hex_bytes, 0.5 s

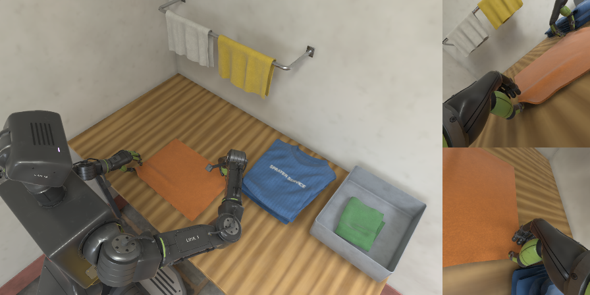R 16 1091 757, 6 99 -14, -33 15 93, 22, tips 14 28 125, 21 66 125, 4 65 126, -12 66 122, -28 67 110. L -380 1090 811, 39 87 32, -65 50 -57, 19, tips 15 -30 124, 21 -64 125, 4 -64 125, -13 -64 122, -28 -65 109. Base. Camera 1924, 0 76 65, 100 0 0

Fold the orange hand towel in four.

8697A26507AB823957A4580B7C08018008438007FF84A80180084A8008068568008078177567A68007FDA587FD8527FD7FF7B68027FF7988017FF7A480080179F801800800800
